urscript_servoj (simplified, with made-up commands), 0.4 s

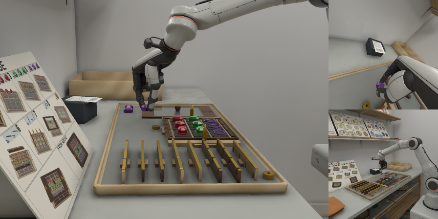R joints 5 24 86 -54 57 54, 740 -147 87, 2 -2 -100, 59 -81 3, 9, tips 21 44 177, 23 85 178, 9 63 95, -14 58 85, -31 58 76. Torso joints 373. Base. Camera 765 954 332, -7 -97 -23, -100 7 2
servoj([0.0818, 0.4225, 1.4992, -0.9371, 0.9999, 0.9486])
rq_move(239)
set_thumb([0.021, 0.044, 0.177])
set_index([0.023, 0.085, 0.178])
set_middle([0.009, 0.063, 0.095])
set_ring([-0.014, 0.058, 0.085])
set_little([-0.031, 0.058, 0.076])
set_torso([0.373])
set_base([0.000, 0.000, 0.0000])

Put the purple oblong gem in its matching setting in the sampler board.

servoj([0.0723, 0.0766, 1.9485, -0.6764, 0.6439, 0.6329])
rq_move(255)
set_thumb([0.022, 0.050, 0.176])
set_index([0.023, 0.079, 0.177])
set_middle([0.009, 0.062, 0.094])
set_ring([-0.014, 0.059, 0.083])
set_little([-0.030, 0.057, 0.077])
set_base([0.000, 0.000, -0.0001])
